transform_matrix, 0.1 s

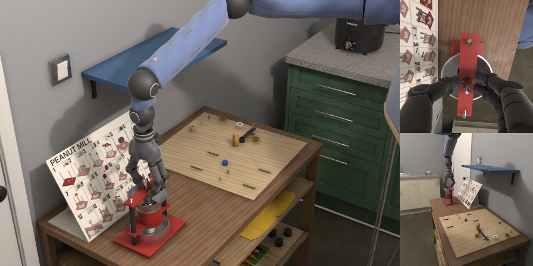R 902 -80 992, 0 1 -100, -84 54 1, 29, tips 0 -26 176, 15 26 178, -15 26 178. Base. Camera 715 1521 2129, 1 -86 -51, -100 0 -1
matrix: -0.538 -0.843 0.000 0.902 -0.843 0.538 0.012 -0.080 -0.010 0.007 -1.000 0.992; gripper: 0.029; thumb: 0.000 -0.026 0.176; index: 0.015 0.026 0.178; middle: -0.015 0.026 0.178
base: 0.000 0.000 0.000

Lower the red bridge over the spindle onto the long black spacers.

matrix: -0.538 -0.843 0.000 0.902 -0.843 0.538 0.011 -0.080 -0.010 0.006 -1.000 0.990; gripper: 0.014; thumb: 0.000 0.004 0.163; index: 0.015 0.000 0.168; middle: -0.015 0.000 0.169
